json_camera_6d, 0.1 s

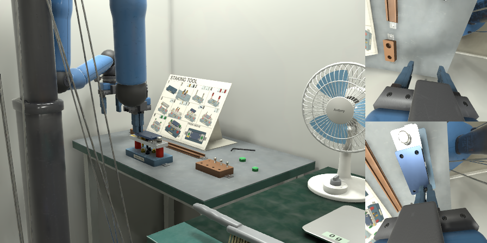R -173 29 1644, 0 97 22, -79 14 -60, 8. L -309 -49 1849, 1 97 22, -77 15 -62, 63. Base. Camera 511, 0 -97 -23
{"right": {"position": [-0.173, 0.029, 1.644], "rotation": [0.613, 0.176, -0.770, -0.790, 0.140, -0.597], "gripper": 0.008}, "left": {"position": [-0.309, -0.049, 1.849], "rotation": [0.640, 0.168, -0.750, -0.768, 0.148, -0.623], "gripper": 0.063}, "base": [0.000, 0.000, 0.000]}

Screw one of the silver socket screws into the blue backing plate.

{"right": {"position": [-0.173, 0.029, 1.644], "rotation": [0.293, 0.215, -0.932, -0.956, 0.068, -0.285], "gripper": 0.018}, "left": {"position": [-0.309, -0.049, 1.849], "rotation": [0.640, 0.168, -0.750, -0.768, 0.148, -0.623], "gripper": 0.063}, "base": [0.000, 0.000, 0.000]}
